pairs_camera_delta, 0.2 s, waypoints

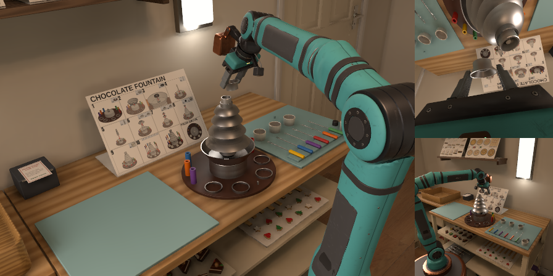R 77 -185 1231, -30 57 77, -76 34 -55, 56. Camera 729, -5 -88 -47

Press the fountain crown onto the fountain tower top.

position x=-17 y=+12 z=-52 rotation rx=+5.8 ry=-0.8 rz=+5.1 grip=-9
